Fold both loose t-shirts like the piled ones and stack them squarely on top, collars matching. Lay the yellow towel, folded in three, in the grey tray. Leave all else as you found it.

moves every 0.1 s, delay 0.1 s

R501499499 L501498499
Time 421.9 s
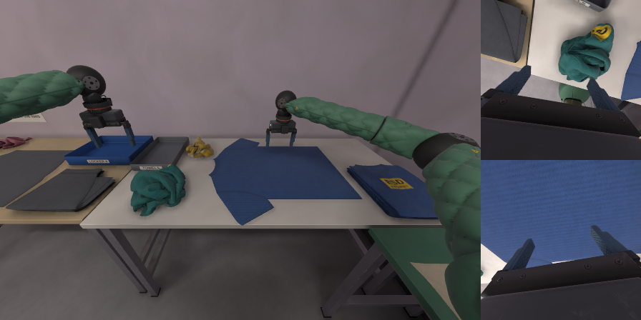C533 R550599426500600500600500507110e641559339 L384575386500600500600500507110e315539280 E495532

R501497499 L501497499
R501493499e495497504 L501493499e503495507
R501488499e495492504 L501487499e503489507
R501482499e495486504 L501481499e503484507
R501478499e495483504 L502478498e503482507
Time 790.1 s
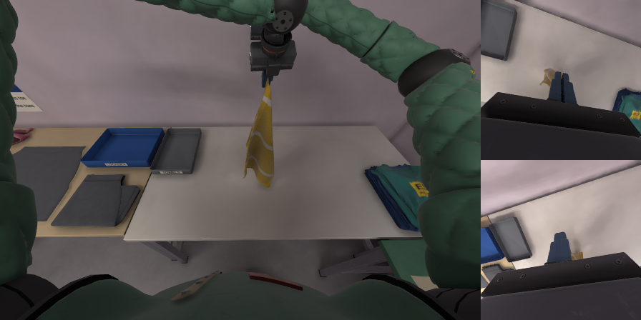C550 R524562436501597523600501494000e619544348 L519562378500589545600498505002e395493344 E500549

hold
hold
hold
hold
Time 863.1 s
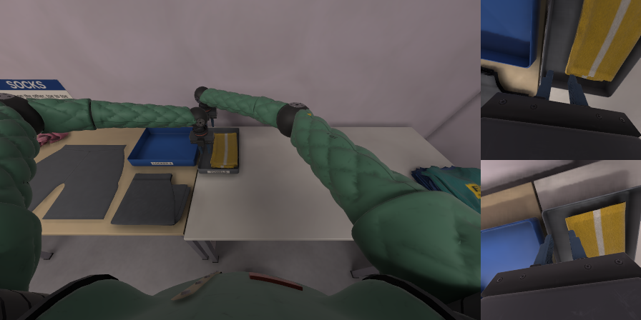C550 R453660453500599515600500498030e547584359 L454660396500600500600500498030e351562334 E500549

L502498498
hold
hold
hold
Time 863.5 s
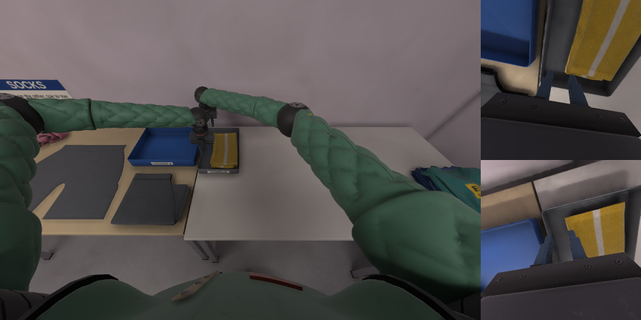C550 R453660453500599515600500498030e546584359 L454660396500600500600500498030e352562335 E500549

R513488492499500500506 L496489495500500500508
R524478485499500500512 L492479490501500500516
R532473483499500500500 L490473487
R531473482498500500506 L491474487500500501508
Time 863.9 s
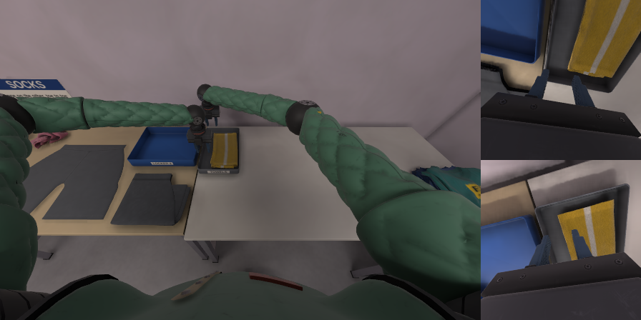C550 R461654448500599514600500498042e559582360 L451654393500600501600500498046e347560331 E500549

R531473484e528491501 L489474488
R529474484498500500506e527491500 L490475489500501500508
R530475484e526493500 L489476488
R530475483498500500506e528493498 L489476487500500500508
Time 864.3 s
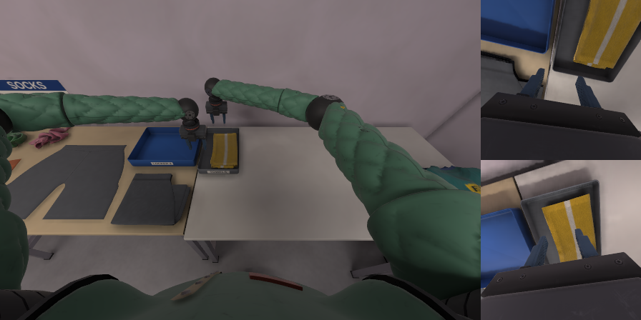C550 R473644442500599512600500498054e575577360 L446644388500600501600500498062e341555326 E500549

R530474484498500500500 L490474488
R531474483498500500504 L491475488500500501503e493491492
R533480479498500500500 L492481489e495493494
R536485476498500500504 L493486490500500500503e495496494
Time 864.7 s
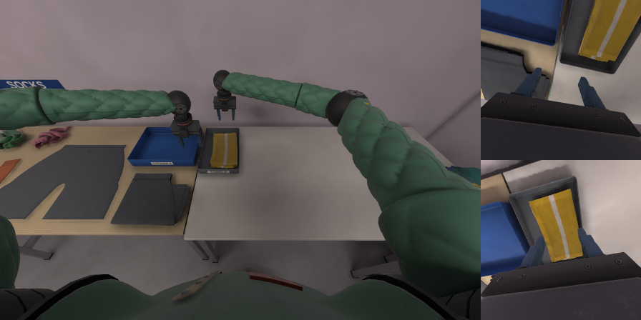C550 R487634434500600510600500498068e591573358 L441634384500600501600500498076e336551321 E500549

R537489475 L493490490
R537490474499500500504 L493490490499500500504
R536490474498500500500 L494489490
R536490475498500500503e532498488 L494489490
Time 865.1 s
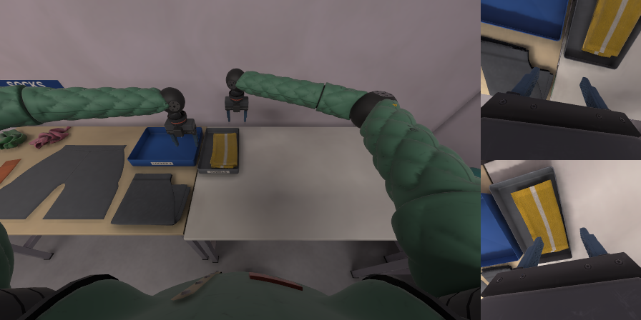C550 R501630423500600508600500498075e608572353 L438630380500600500600500498080e332549316 E500549

R537490474e533496487 L493489489
R538489474499500500504 L494489489500500500506
R537489474498500500500 L494490490
R537489475498500500504 L493490490500500500503
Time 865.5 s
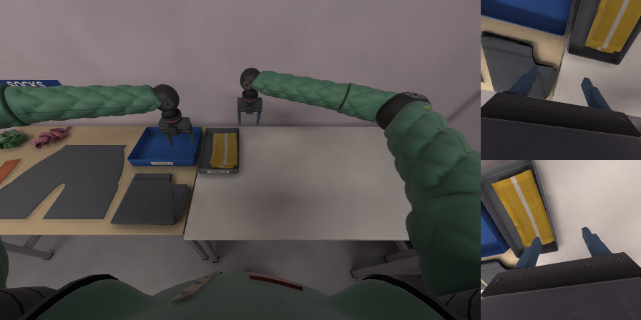C550 R514626414500600507600500498079e624570345 L435627377500600500600500498086e328548312 E500549

R536490475 L493490490
R537490474499500500504e531496481 L493489490500500501503
R537489474498500500500 L494489490
R537489475498500500504 L494489490500500500503
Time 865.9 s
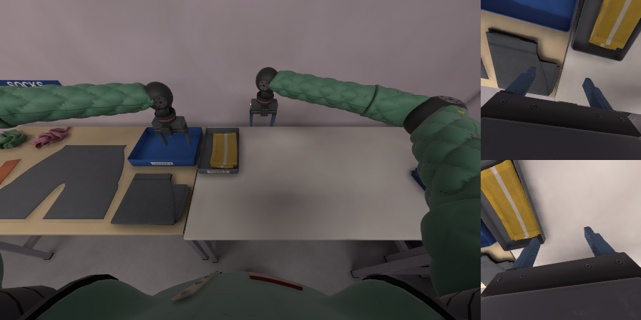C550 R529623403500600505600500498087e639568336 L432623373499600500600501498092e325547308 E500549

R537490475 L494490490
R537490474499500500504 L493490490500500500503
R537490474498500500500 L494490489
R536490474498500500503e526493476 L494489489500500500503
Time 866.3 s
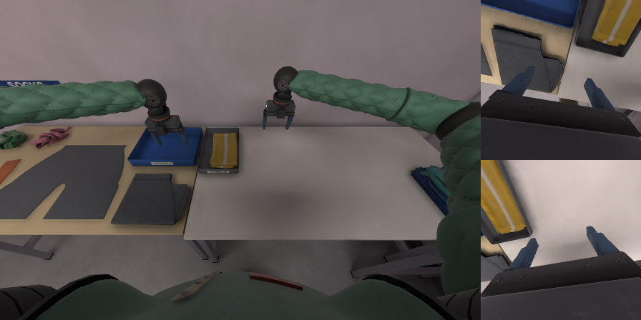C550 R544619393500600504600500498095e652567325 L428619370500600500600500498098e322547303 E500549

R537489474 L493489490
R536489475499500500504 L493489490500500500503
R537490474 L493490490e499496496
R537490475498500500504 L493490490500500501503
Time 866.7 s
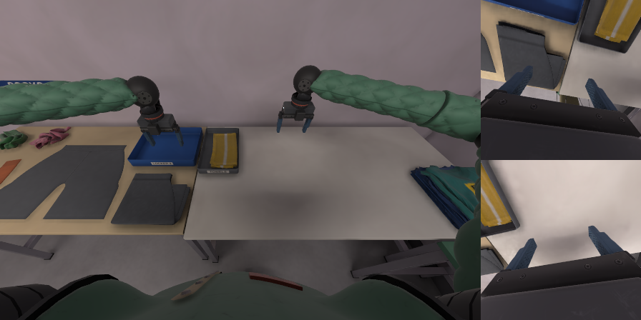C550 R560615381500600502600500498106e664564312 L425615366500600500600500498107e319546298 E500549

R537489475 L494489490
R536490474498500500504 L494489490500500500503
R536490474 L493490490
R534490476 L493490490
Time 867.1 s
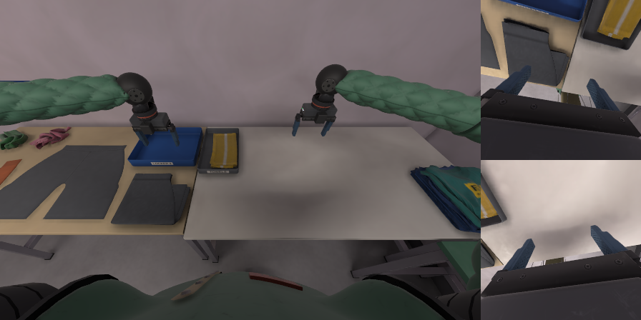C550 R575611371499600500600501498110e674562296 L422611362500600501600500498110e316545294 E500549

R522493484 L495493493
R509497493499500499500
hold
hold
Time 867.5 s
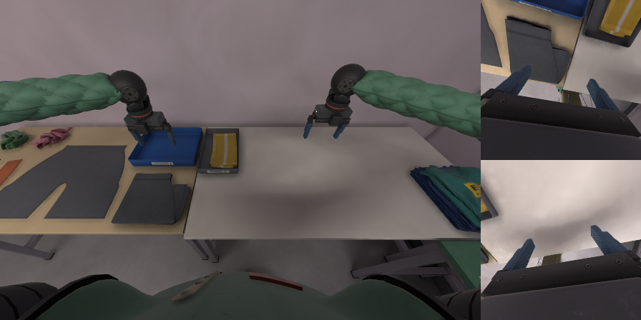C550 R579610369500600499600500498110e678561291 L421610362500600500600500498110e315545292 E500549

hold
hold
hold
R501498498 L499498498
